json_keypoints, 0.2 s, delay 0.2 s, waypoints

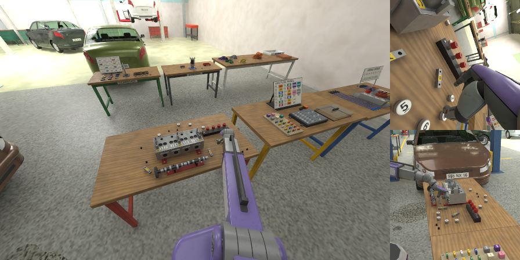R 710 -287 125, 4 -45 -89, 100 8 0, 30, tips 15 14 122, 15 81 123, 6 37 87, -9 31 79, -18 32 71. Base. Camera 38 150 905, 72 -18 -67, -25 -97 0
{"arm": {"points": [706.2, -233.5, 232.2, 685.5, -289.2, 125.0, 735.4, -285.3, 125.0], "thumb": [15.1, 13.9, 122.3], "index": [15.4, 81.2, 123.2], "middle": [6.2, 36.7, 86.8], "ring": [-8.6, 31.4, 78.6], "little": [-18.2, 32.2, 70.5]}, "base": [0.0, 0.0, 0.000]}

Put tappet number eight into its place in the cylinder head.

{"arm": {"points": [713.1, -328.4, 182.4, 692.6, -383.8, 74.9, 742.3, -380.0, 75.1], "thumb": [15.1, 13.8, 122.3], "index": [15.3, 81.1, 123.2], "middle": [5.8, 36.2, 86.6], "ring": [-9.1, 31.3, 78.2], "little": [-18.3, 32.4, 70.4]}}
